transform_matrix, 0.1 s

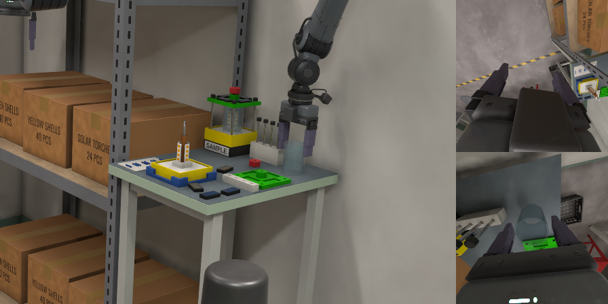R 245 -456 848, 0 1 -100, -86 -51 0, 77. L 392 279 1072, 0 0 -100, 0 -100 0, 94. Base. Camera -1610 219 1339, 94 -25 -25, -24 -97 8
right matrix: 0.508 -0.861 0.003 0.245 -0.861 -0.508 0.005 -0.456 -0.003 -0.005 -1.000 0.848; gripper: 0.077
left matrix: 1.000 0.000 0.000 0.392 0.000 -1.000 0.000 0.279 0.000 0.000 -1.000 1.072; gripper: 0.094
base: 0.000 0.000 0.000

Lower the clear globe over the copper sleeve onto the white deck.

right matrix: 0.508 -0.861 -0.002 0.245 -0.861 -0.508 0.001 -0.456 -0.001 0.001 -1.000 0.848; gripper: 0.056
